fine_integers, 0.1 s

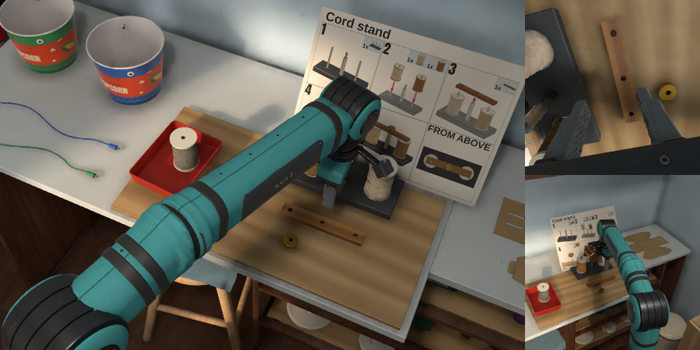R 682 30 120, 0 0 -100, -94 -35 0, 52. Camera 73 -390 1123, 42 43 -80, 72 -70 1
68181,2997,12048,-25771,17880,13,5162

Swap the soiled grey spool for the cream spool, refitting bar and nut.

66480,3320,7410,-25765,17874,60,5162
